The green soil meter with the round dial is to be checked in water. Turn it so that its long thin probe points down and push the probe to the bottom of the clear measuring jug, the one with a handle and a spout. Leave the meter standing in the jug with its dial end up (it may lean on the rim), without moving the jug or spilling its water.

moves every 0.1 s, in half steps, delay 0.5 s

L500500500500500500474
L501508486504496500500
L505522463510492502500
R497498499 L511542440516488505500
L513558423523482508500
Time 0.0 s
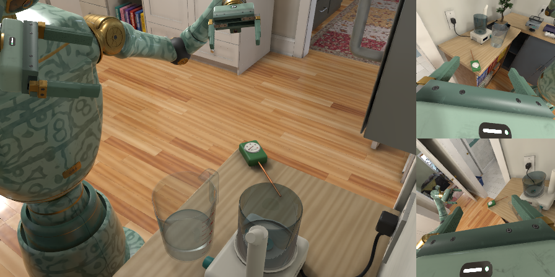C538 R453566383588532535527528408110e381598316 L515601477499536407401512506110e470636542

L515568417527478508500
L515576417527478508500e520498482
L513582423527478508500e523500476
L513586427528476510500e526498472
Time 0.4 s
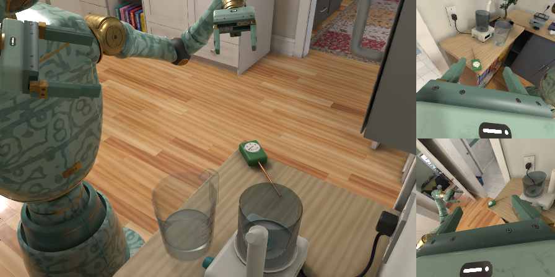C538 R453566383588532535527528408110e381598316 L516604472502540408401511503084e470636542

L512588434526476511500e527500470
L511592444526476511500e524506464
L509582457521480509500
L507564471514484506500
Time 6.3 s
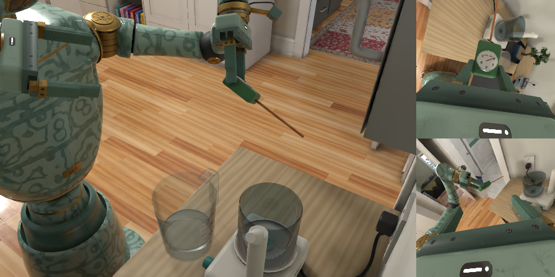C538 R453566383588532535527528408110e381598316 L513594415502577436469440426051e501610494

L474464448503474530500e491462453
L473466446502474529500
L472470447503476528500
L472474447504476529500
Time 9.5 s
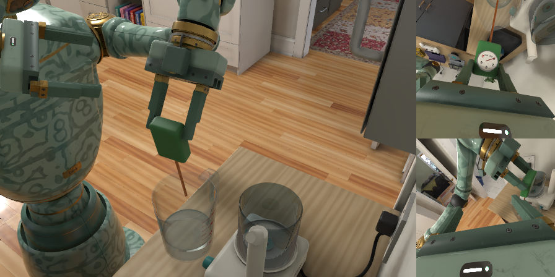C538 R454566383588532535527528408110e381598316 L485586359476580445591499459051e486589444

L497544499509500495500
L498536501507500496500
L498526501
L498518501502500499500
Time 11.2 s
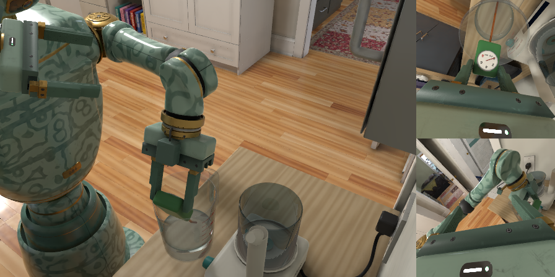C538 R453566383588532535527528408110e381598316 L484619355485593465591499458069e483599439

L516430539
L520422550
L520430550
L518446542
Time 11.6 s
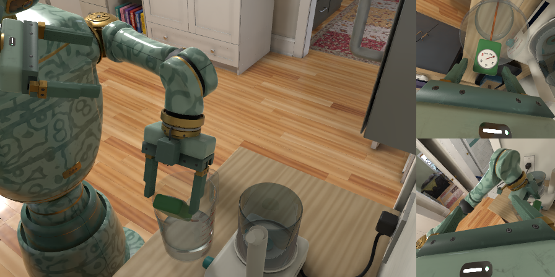C538 R453566383588532535527528408110e381598316 L484618355485593465591499458077e483599439

L511470524
hold
hold
hold
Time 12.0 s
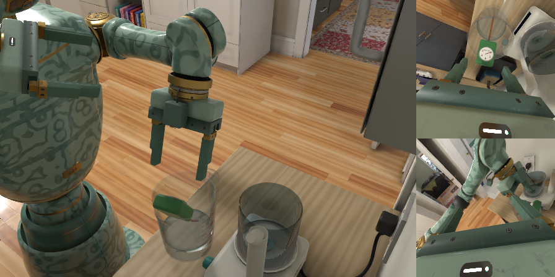C538 R453566383588532535527528408110e381598316 L488604364485592465591499458077e487591444

hold
hold
hold
hold
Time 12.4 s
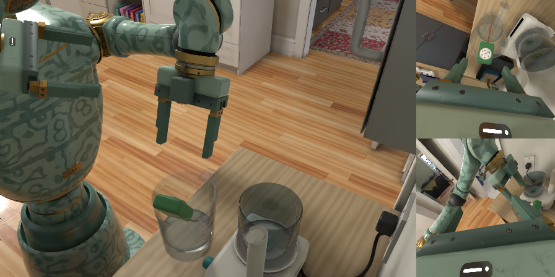C538 R453566383588532535527528408110e381598316 L490599368485592465591499458077e489587448

hold
L499498503
hold
hold
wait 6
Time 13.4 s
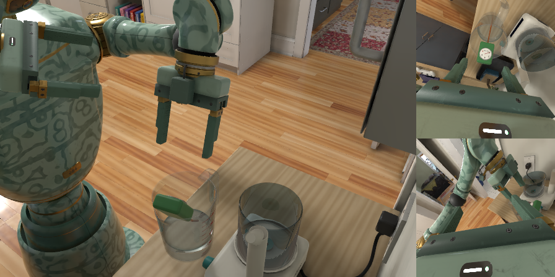C538 R453566383588532535527528408110e381598316 L490599368485592465591499458077e489587448

hold
hold
hold
hold
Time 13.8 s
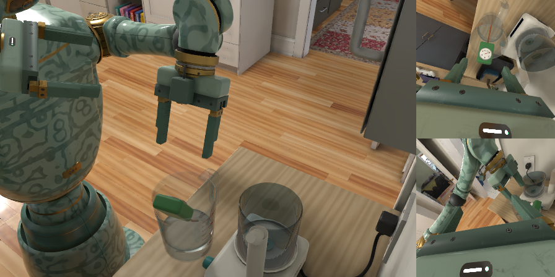C538 R453566383588532535527528408110e381598316 L490599368485592465591499458077e489587448

done
